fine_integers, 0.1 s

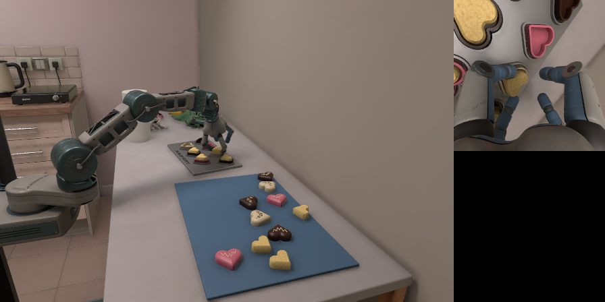R 763 233 62, 33 38 -86, 93 1 36, 60, tips 0 -43 157, 37 0 156, 0 36 156, -43 0 157. Base. Camera 394 -1010 517, 29 89 -35, 95 -30 1
76338,23281,6245,-20401,-22189,-8116,5970,0,-4266,15730,3701,0,15601,0,3603,15613,-4301,0,15735,0,0,0

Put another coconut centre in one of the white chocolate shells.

76387,23363,6347,-20399,-22190,-8115,7008,0,-4834,15730,4410,0,15652,0,4363,15664,-4743,0,15733,1,0,-1
